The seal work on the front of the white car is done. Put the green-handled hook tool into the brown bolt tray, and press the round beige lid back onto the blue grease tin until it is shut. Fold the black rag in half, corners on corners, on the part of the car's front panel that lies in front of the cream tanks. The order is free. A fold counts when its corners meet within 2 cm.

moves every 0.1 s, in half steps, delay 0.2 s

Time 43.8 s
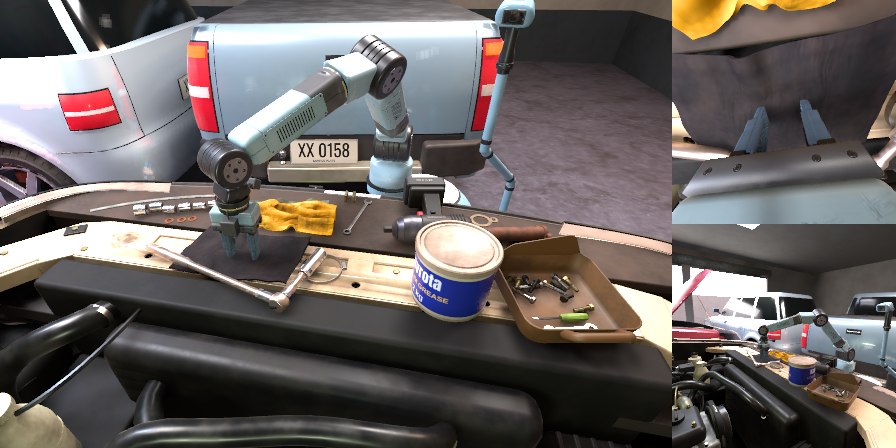C536 R446639411500600500599500486046e524554486

R502506501500498500490
R502506501500498500490
R502506501500500500490
R502506501501500498490
R502506501501500498490
R500506500502500501490
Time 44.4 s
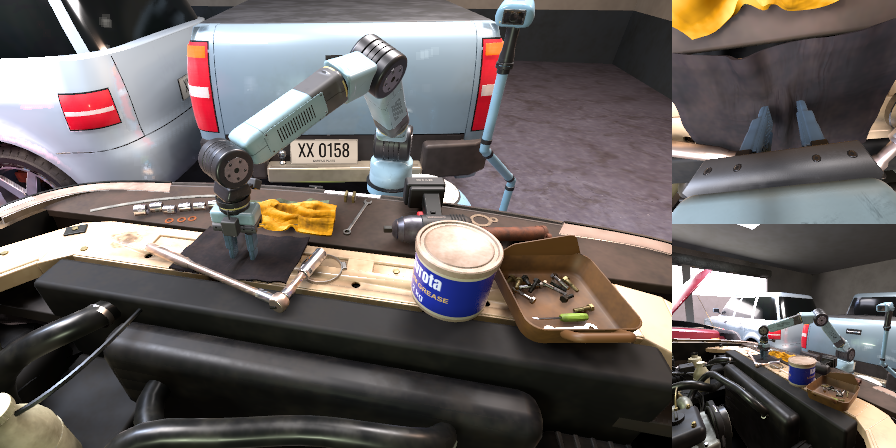C536 R446639411500600499599500487035e524554487

R502506501502500501490
R502506501500500500490
R502506501501500498491
R502506501501500498493
hold
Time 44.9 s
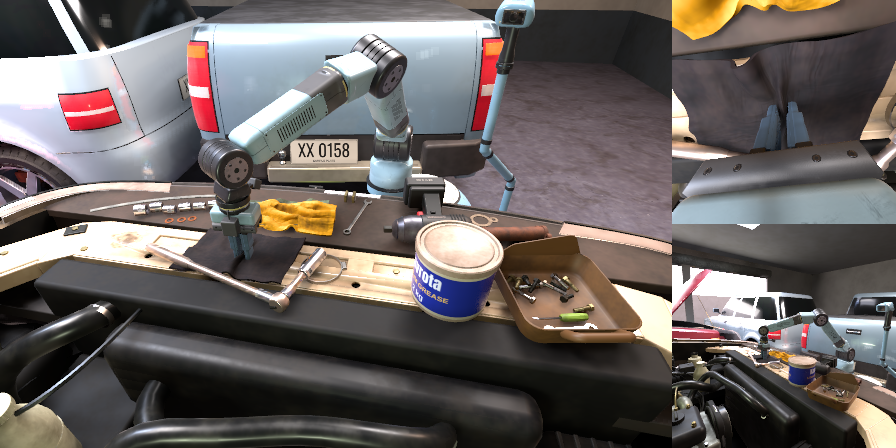C536 R446639412500600500599500487011e524554486

hold
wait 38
R503488499e507502497
R503458499
R502428501
R501408503
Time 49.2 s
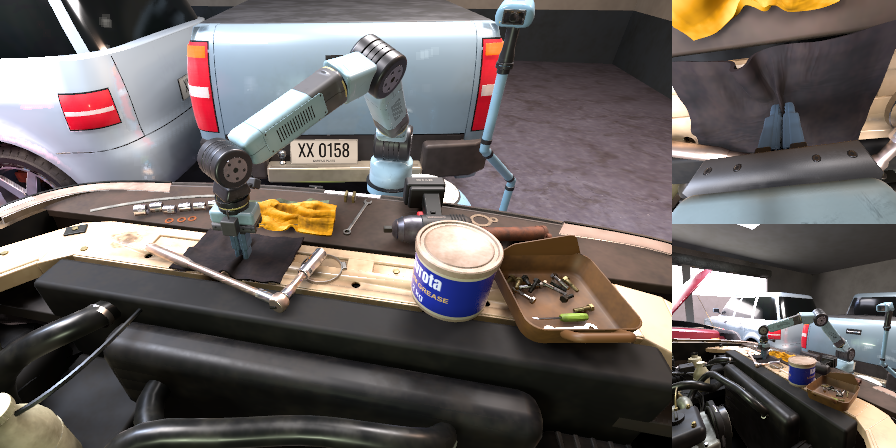C536 R446638412500600500599500487007e525554486

R503404499
R503400499
R496402502e496492509
R490406505501500503500
R469424511500502507500
